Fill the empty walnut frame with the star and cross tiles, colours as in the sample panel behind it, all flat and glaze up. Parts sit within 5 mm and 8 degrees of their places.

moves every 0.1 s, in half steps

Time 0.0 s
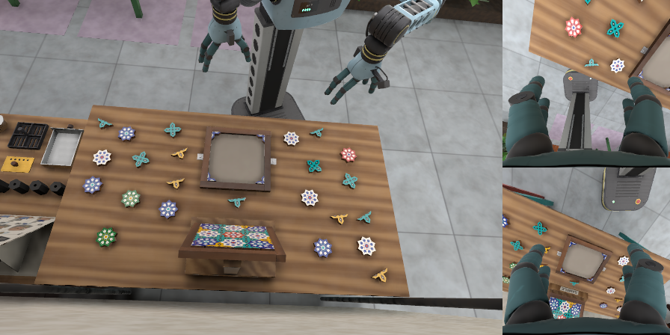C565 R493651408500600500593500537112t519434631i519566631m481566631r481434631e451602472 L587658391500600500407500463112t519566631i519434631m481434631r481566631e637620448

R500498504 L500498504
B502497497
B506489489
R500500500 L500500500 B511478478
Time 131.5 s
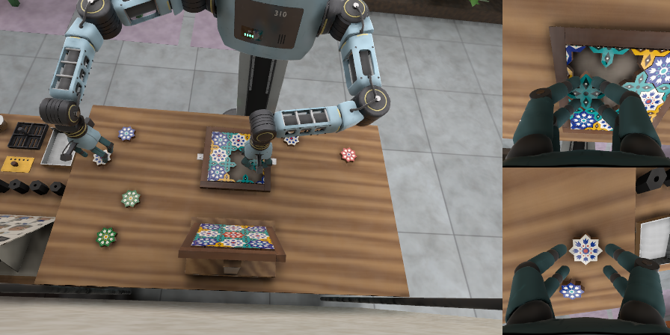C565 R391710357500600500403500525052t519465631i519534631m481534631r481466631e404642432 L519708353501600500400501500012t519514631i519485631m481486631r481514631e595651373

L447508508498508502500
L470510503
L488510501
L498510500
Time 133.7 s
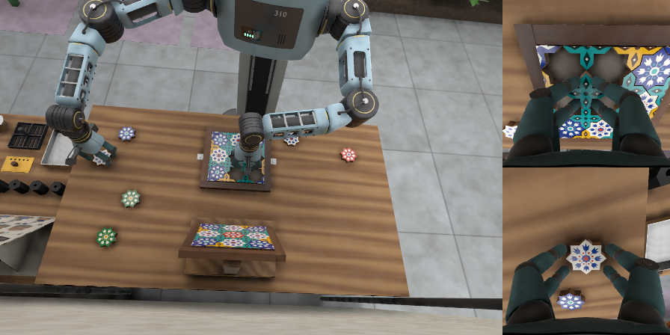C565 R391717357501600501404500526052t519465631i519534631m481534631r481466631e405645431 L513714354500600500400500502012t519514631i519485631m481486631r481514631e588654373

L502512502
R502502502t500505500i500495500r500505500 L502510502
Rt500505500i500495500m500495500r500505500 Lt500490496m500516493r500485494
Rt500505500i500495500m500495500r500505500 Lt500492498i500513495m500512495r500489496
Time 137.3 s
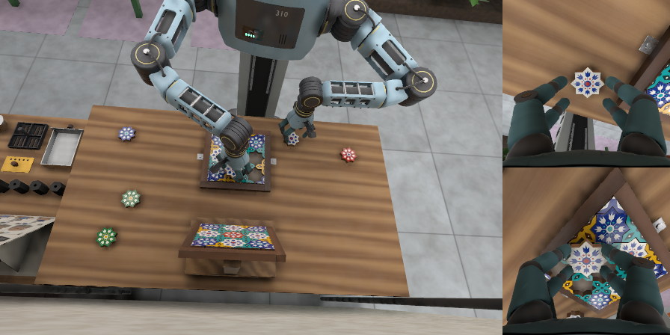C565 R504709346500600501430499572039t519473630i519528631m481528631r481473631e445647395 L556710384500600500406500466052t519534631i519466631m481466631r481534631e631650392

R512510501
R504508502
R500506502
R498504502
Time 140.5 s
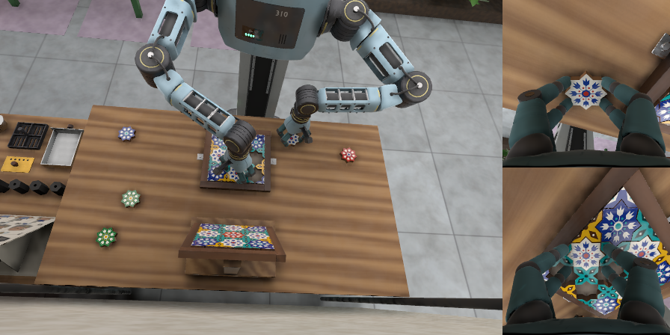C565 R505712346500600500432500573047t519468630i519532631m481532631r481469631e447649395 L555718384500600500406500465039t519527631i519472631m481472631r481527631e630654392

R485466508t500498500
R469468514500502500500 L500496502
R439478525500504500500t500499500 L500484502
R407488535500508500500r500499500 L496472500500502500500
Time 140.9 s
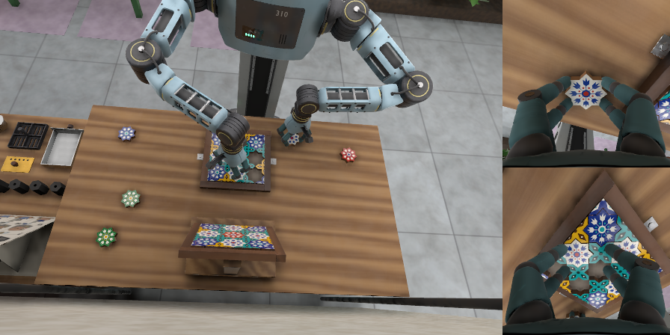C565 R499707349500600500433500574051t519466630i519534631m481534631r481466631e441647396 L556717384500600500406500465039t519527631i519472631m481472631r481527631e631653392

R376496545500508500500 L485458494500504500500
R357500553502510500500 L470452483500510500500
R347500556502510500500 L441456463500518500500
R346500558502510500500 L413466444500528500500
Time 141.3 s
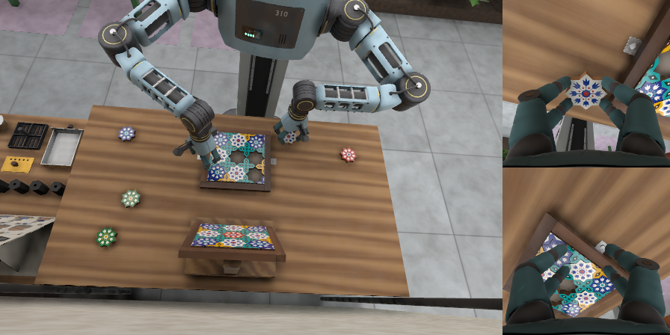C565 R475706357500600499437501578051t519466630i519534631m481534631r481466631e422646408 L549710380500600500404500472039t519527631i519472631m481472631r481527631e627652388

R344502558502510500500 L385480425500536500500e383500425
R344502560502510500500 L371492414498540500500e369498431
R344502560502510502500 L380500423498538500500
R346500560502510502500 L404504439498530502500
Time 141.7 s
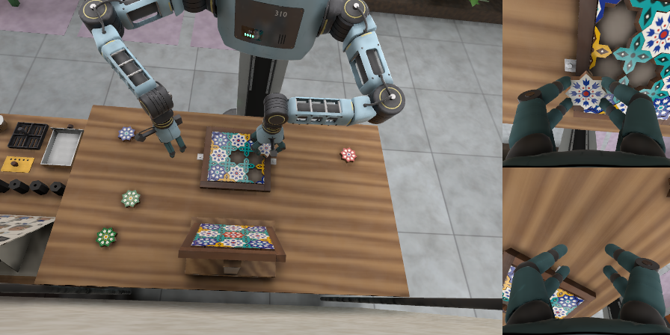C565 R447707367501600499442501581051t519466630i519534631m481534631r481466631e406644428 L528708366501600501400501495039t519527631i519472631m481472631r481527631e606652376

R348498558502510502500 L439506461496520502500
R350498558502512502500 L465508476496512502500
R359500555502510502500 L487510489
R373502549500510502500 L496510496
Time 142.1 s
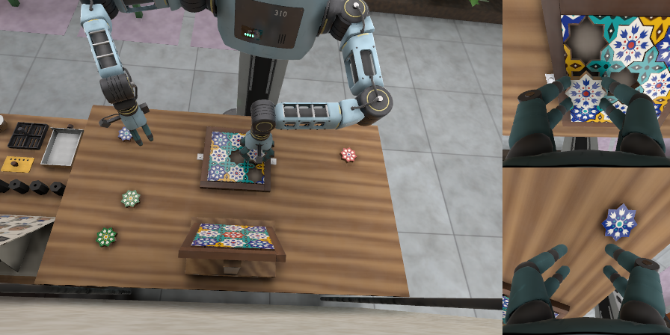C565 R421707376501600500447500585052t519466630i519534631m481534631r481466631e400641447 L521710362501600500400501502039t519527631i519472631m481472631r481527631e597652374

R398504540 L502508500
R421504531500506502500
R450506520
R471508511
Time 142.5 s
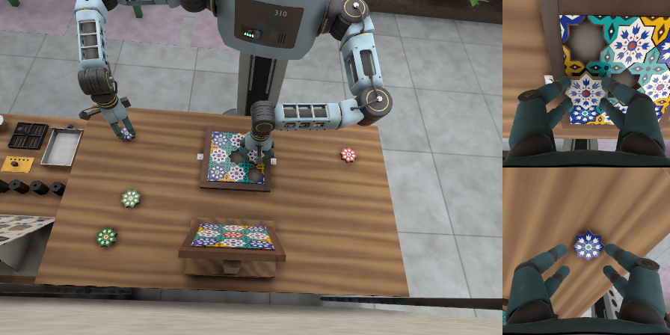C565 R408708381501600500450500587052t519466630i519534631m481534631r481466631e399639456 L521711362500600500400500502039t519527631i519472631m481472631r481527631e597653374

R489510507
R496510504
hold
R502504502
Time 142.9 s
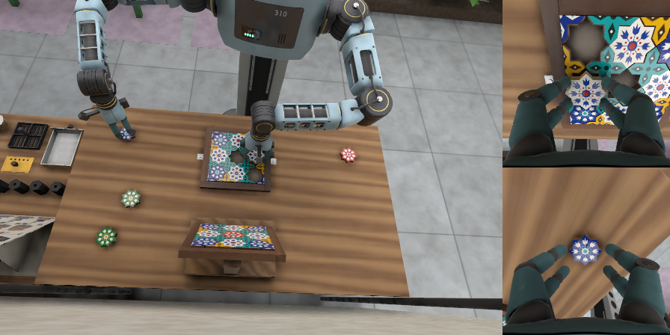C565 R407710382500600500450500587052t519466630i519534631m481534631r481466631e399639457 L521711362500600500400500502039t519527631i519472631m481472631r481527631e597653374

hold
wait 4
R504496502 L504500502
hold
hold
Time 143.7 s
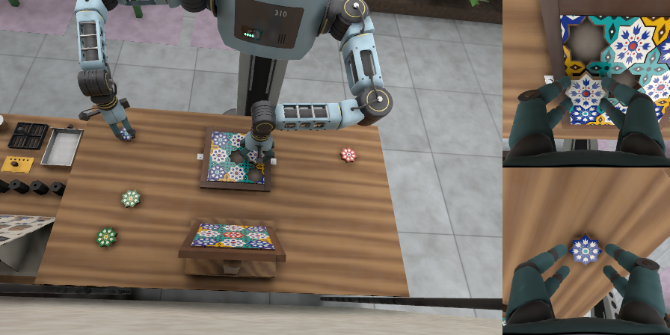C565 R407710382500600500450500587052t519466630i519534631m481534631r481466631e399639456 L522711362500600500400500502039t519527631i519472631m481472631r481527631e597653374

R504498500
hold
hold
hold
R502516502 L502500502500502500500
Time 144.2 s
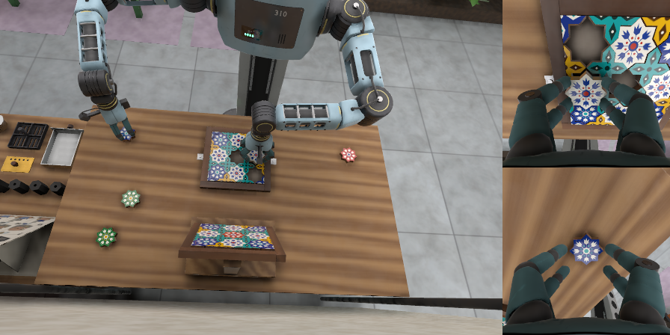C565 R407710381500600500450500587052t519466630i519534631m481534631r481466631e399639456 L522711362500600500400500502039t519527631i519472631m481472631r481527631e597653374

R502532502 L504502502
R502540502 L504506502
R502534502 L502508500
R502524502 L502508502
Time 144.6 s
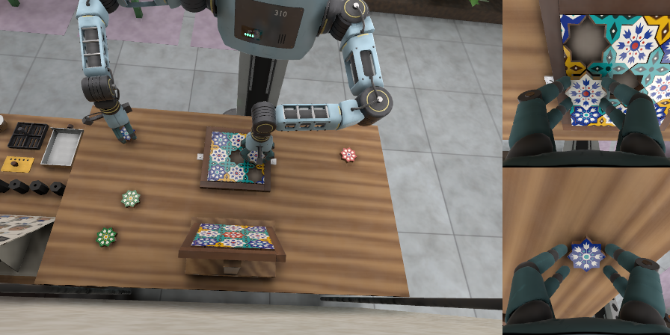C565 R407716381500600500450500587052t519466630i519534631m481534631r481466631e399640455 L522712361500600500400500503039t519527631i519472631m481472631r481527631e597653374

R502512502t500505500i500495500m500495500r500505500 L502506502
R502506502 L502506502
R502502502i500495500 L502504502
Rt500504500i500495500m500495500r500505500
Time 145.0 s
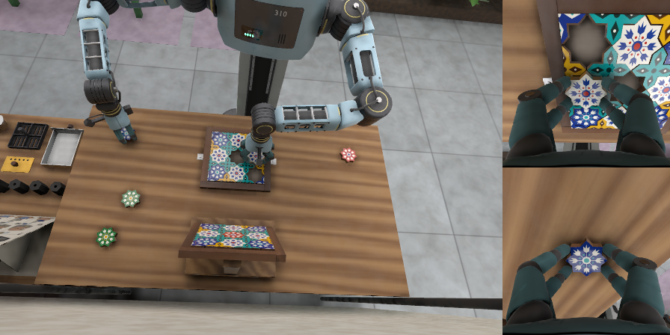C565 R407718381500600500450500587043t519471630i519530631m481530631r481470631e399641455 L522713361500600500400500503039t519527631i519472631m481472631r481527631e597654374

Rt500504500i500495500m500495500r500505500 L502502502t500492499i500513497m500513497r500488497
Rt500499500i500501500m500499500 L502500502t500497499i500504499m500504499r500496499
Rt500502500i500495499m500496499 L502498502t500501500i500499500m500499500r500501500
Rt500506499i500488498m500489498r500510498 L502496502t500503500i500497500m500497500r500503500
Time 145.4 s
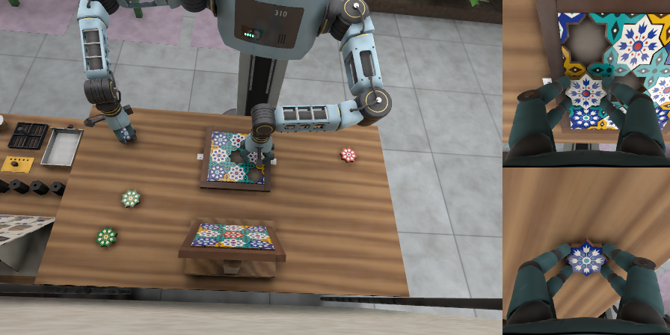C565 R407718381500600500450500587042t519471631i519530631m481529631r481472631e399641455 L522713361500600500400500503041t519528631i519471631m481471631r481528631e597654374

Rt500511498i500482496m500483496r500517496 L502492502t500505500i500495500m500495500r500505500
Rm500483496 L502482502i500496500
Rr500517495 L504470502t500504500i500496500m500496500r500504500
L514466502500502500500
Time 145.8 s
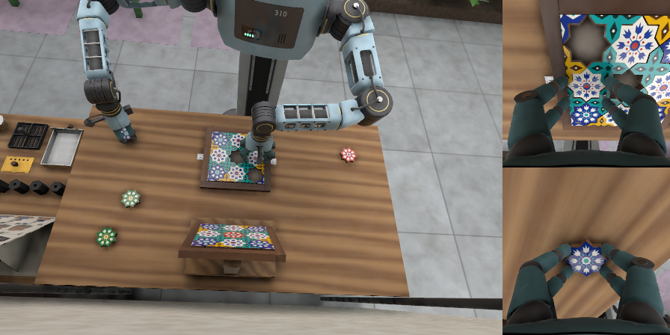C565 R407718381500600500450500587039t519472631i519527631m481528631r481473631e399641455 L522711362500600500400500503050t519533631i519467631m481467631r481533631e597653374

R502496502 L533468504
R502486502 L563480509500504500500
R504472502 L596490509500506500500
R516456498 L626496513500508500500
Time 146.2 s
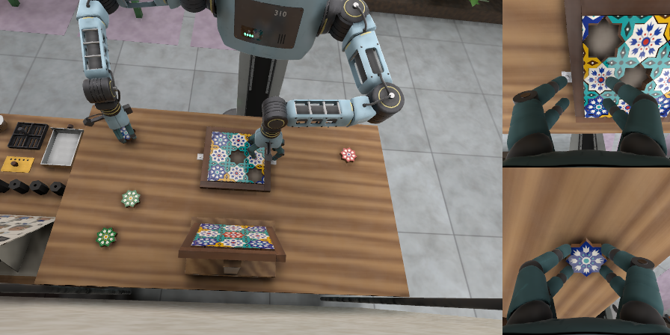C565 R407716381500600500450500587039t519472631i519528631m481528631r481473631e399641455 L531707362500600499400500505052t519534631i519466631m481466631r481534631e607650376

R533450492 L645498515502510500500
R564454482500496500500 L655500516502510500500
R595464471500494500500e503496453 L659500516502512500500
R624478461502492500500e510504428 L659502518502512498500
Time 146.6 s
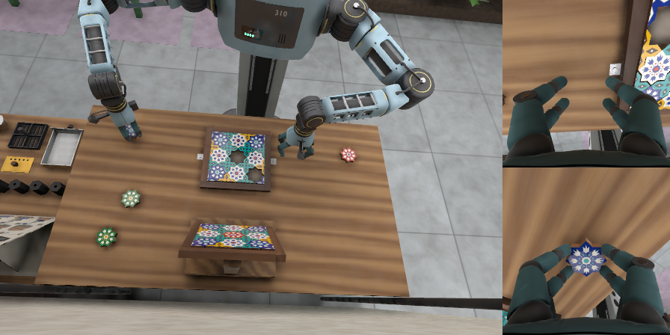C565 R417709379500600500449500586039t519472631i519528631m481528631r481473631e399640452 L557707365499600499401499511052t519534631i519466631m481466631r481534631e630647389

R644488455500492500500e518510409 L659500518502512498500
R654496454500490500500e526516398 L659500518502510498500
R658498453500490498500 L657500518500510498500
R658498453500490498500 L647502517500510498500
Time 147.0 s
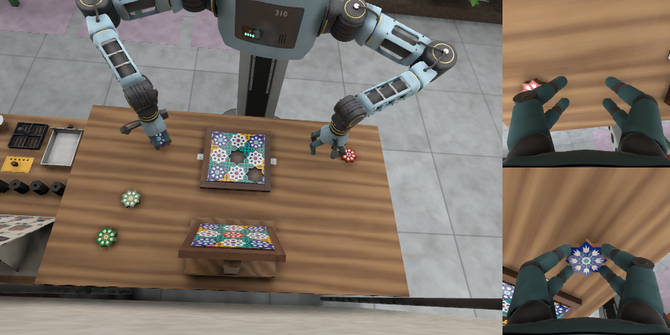C565 R442708370500600500444499583039t519472631i519528631m481528631r481473631e403642435 L584707367499600500402499518052t519534631i519466631m481466631r481534631e646640411

R658498453500490498500 L633502517502508498500
R656498454498490498500 L608504514502508498500
R656498454498490498500 L582506511
R656498454498490498500 L553508506
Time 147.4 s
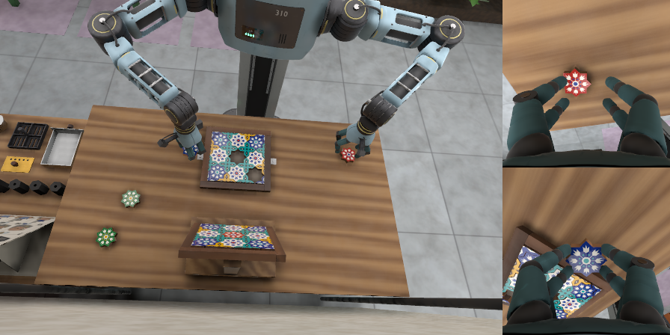C565 R470707362500600500439500579039t519472631i519528631m481528631r481473631e415645415 L604708370500600500403500523052t519534631i519466631m481466631r481534631e651635427

R658498453500492500500e613506400 L531510504500502500500
R658498453500492500500 L515510504
R656500454498490498500 L506510503
R644500457498490498500
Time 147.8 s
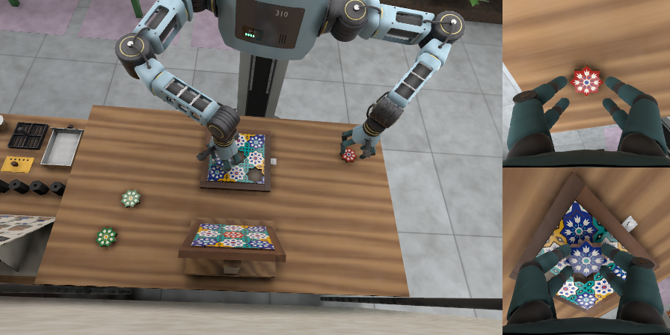C565 R498708353499600501435498576039t519472631i519528631m481528631r481473631e437647398 L609710370500600500403499524052t519534631i519466631m481466631r481534631e652634430

R628500461498492498500 L498502502
R603502468498494498500 L496500502
R580504477
R550508484496496498500
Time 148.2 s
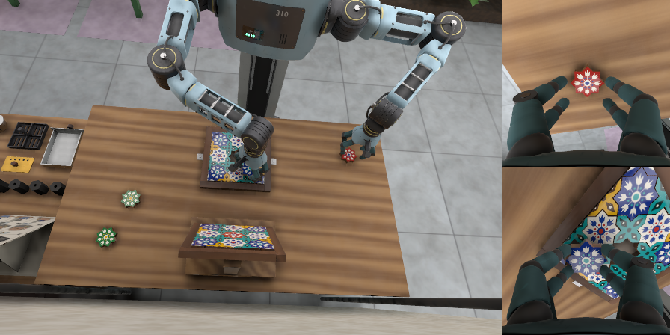C565 R518708347499600502432498573039t519472631i519528631m481528631r481473631e457647392 L609710370500600500403500524052t519534631i519466631m481466631r481534631e652634430

R527510491
R510510497
R502508500
R498506502
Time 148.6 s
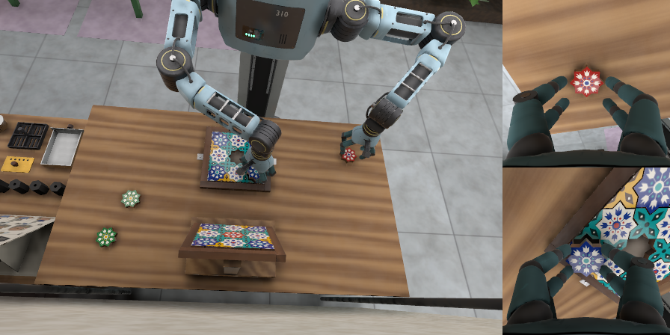C565 R522710346500600500431500572039t519472631i519528631m481528631r481473631e461648392 L608710370500600500403500524052t519534631i519466631m481466631r481534631e652634430

R498504502
hold
hold
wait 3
R496500502
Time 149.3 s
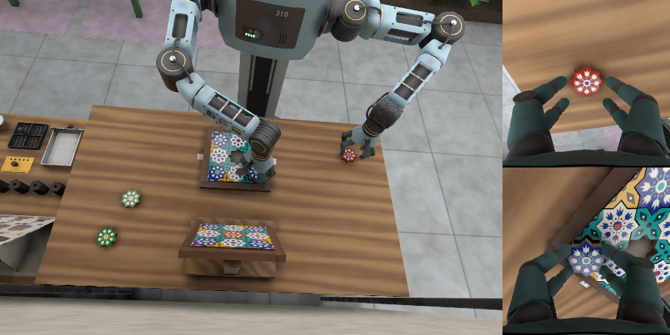C565 R522711346500600500431500572039t519472631i519528631m481528631r481473631e461648392 L608710370500600500403500524052t519534631i519466631m481466631r481534631e652634430

R494500503 L496498502
hold
hold
hold
R498500502 L498516502
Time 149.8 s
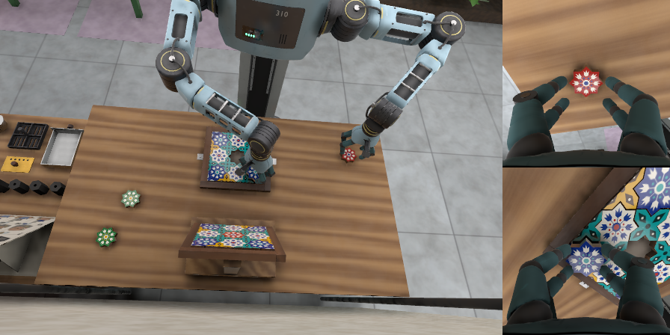C565 R521711346500600500431500572039t519472631i519528631m481528631r481473631e460648392 L608710370500600500403500524052t519534631i519466631m481466631r481534631e652634430

R498504500500502500500 L496532502
R498506500 L496540502
R498508500 L496534502
R498506502 L498524502
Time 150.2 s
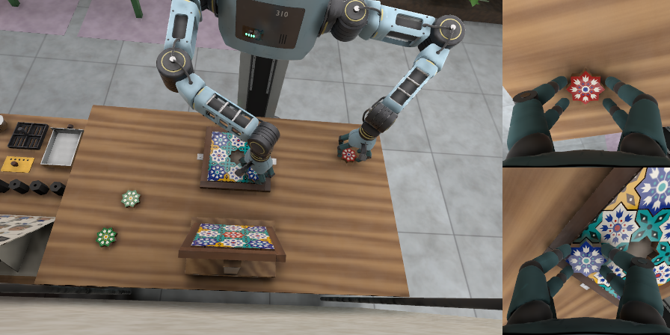C565 R521712345500600500432500573039t519472631i519528631m481528631r481473631e461649392 L608716370500600501403499524052t519534631i519466631m481466631r481534631e651635427

R498506502 L498512502t500495500i500505500m500505500r500495500
R498504502 L498506502
R498504502 L498504502t500495500i500505500m500505500r500495500
Lt500495500i500505500m500505500r500495500
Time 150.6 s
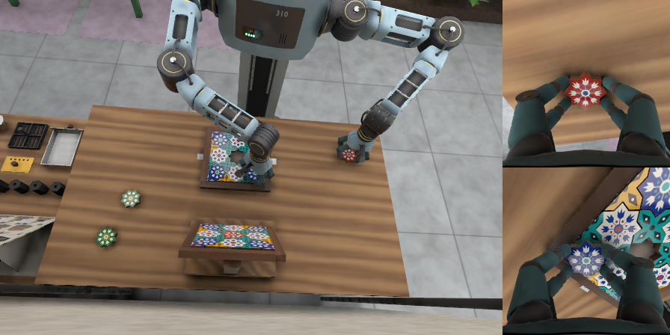C565 R521713345500600500432500573039t519472631i519528631m481528631r481473631e461649392 L608718370500600500403500524044t519530631i519470631m481470631r481530631e651636427

Rt500508498i500488497m500488497r500512497 Lt500495500i500505500m500505500r500495500
Rt500503499i500496499m500496499r500504499 Lt500501500i500501500m500500501r500499500
Rt500499500i500501500m500501500r500499500 Lt500497499i500507499m500506499r500494499
R498496502t500497500i500503500m500503500r500497500 Lt500492498i500513497m500513497r500488497
R498492502t500495500i500504500m500505500r500495500 Lt500488497i500518495m500518495r500483495
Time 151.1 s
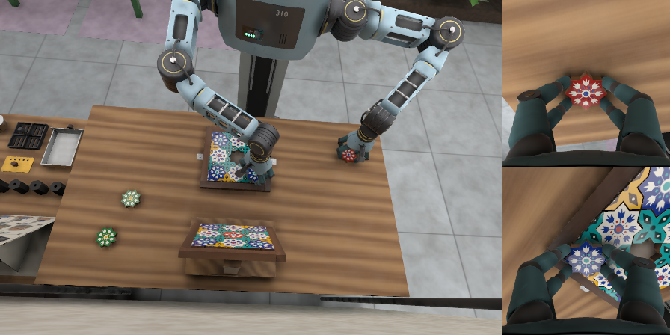C565 R521713345500600500432500573043t519470631i519530631m481530631r481470631e461649392 L608718370500600500403500524040t519528631i519472631m481472631r481528631e651636427

R498480502
R496468504t500495500i500506500m500505500r500494500
R487458508t500489500i500512500m500511500r500489500 Lt500490498
R470452516 L498496502
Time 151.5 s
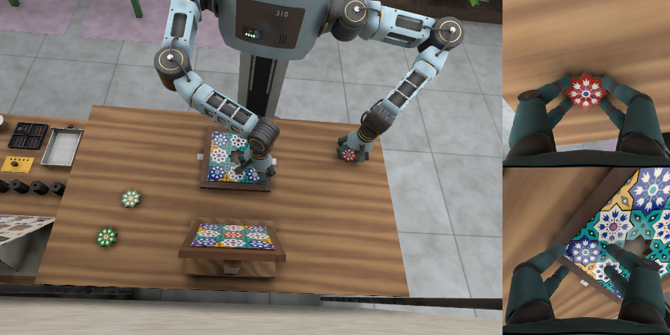C565 R520708346500600500432500573060t519461631i519538631m481538631r481462631e459647392 L608718370500600500403500524039t519527630i519472631m481472631r481527631e651636427

R441450527 L498484502
R412454538i500503500 L496470502
R385462550 L486456502
R366470558 L468450500500498498500
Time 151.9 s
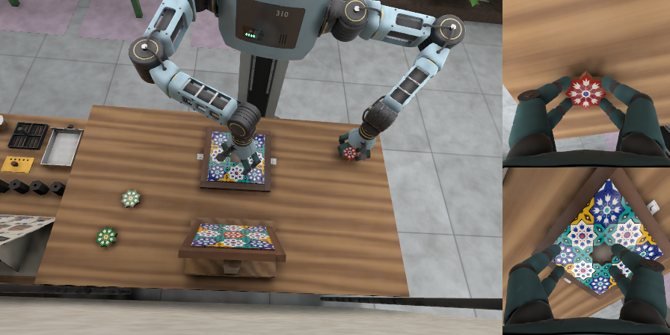C565 R505700352500600499432501573069t519457631i519543631m481543631r481458631e444644395 L607713370500600500403500524039t519527630i519472631m481472631r481527631e651635428

R356474563502500500500 L435454497500496498500
R353476565 L405464493500494500500
R353476565 L372480491500492500500
R353478565 L354490489500490500500e451540377
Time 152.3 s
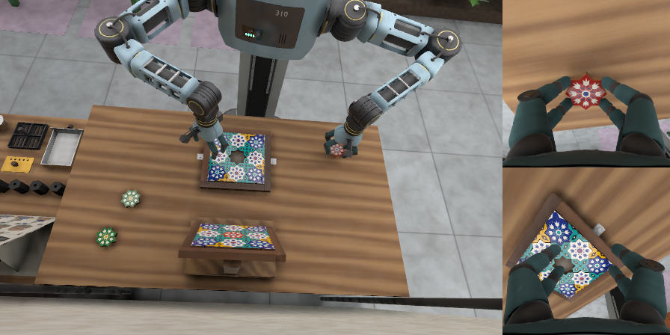C565 R480696363501600498432502573070t519457631i519543631m481543631r481458631e421642408 L589708368500600500402500520039t519527630i519472631m481472631r481527631e649638418

R355478565 L342496490500490500500
R357478565 L340496490500492500500
R364478562 L340498490498492500500
R378480557 L340498490498490502500
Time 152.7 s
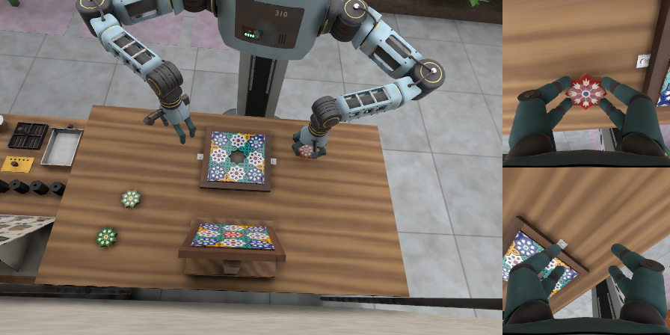C565 R455692373501600499432501573070t519457631i519543631m481543631r481458631e405640429 L562708366501600500401501514039t519527630i519472631m481472631r481527631e635646395

R401484546 L340498492498490502500
R424488537 L342498490498490502500e363522411
R450492524 L342500490498490502500e356514426
R470496516 L344500490498490502500
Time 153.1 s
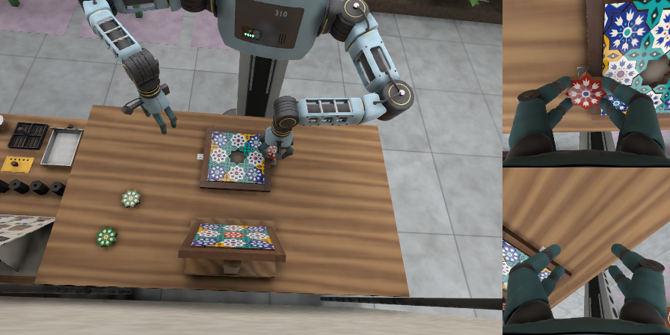C565 R442690379501600499432501573070t519457631i519543631m481543631r481458631e400638443 L533708364501600500400501508039t519527630i519472631m481472631r481527631e612650378

R483498508 L354500491498492502500
R491498507 L368500491498492502500
R495496505 L394504492
R498496504 L419506495498496502500
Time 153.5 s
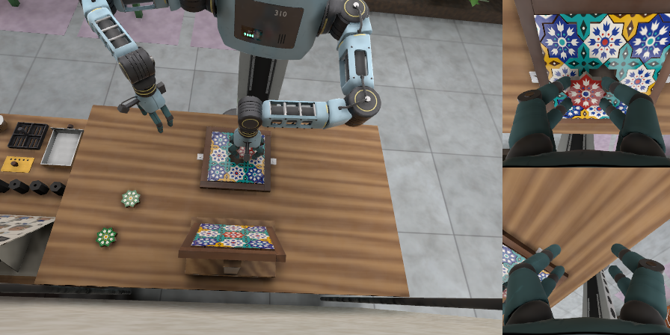C565 R440690380500600500432500573070t519457631i519543631m481543631r481458631e400637445 L511708363501600501400501504039t519527630i519472631m481472631r481527631e588652372

L449508496
L471510497498498504500
L490510499
L498510500
